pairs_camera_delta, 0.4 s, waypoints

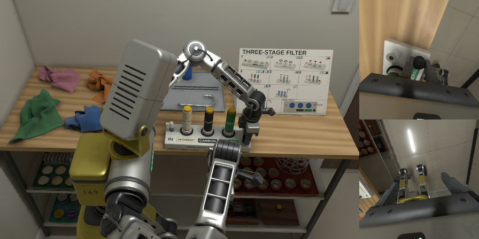R 110 231 954, -1 72 69, -1 69 -72, 110. L 276 80 1413, -3 72 69, 4 69 -72, 28. Base. Camera 1938, 1 -72 -69

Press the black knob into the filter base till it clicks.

R: position x=+1 y=+0 z=+1 rotation rx=+0.0 ry=-0.1 rz=+0.0 | L: position x=+1 y=+9 z=+9 rotation rx=+0.0 ry=+0.1 rz=+0.0 grip=-10 | base forward=+0 left=+0 turn_left=+0.0
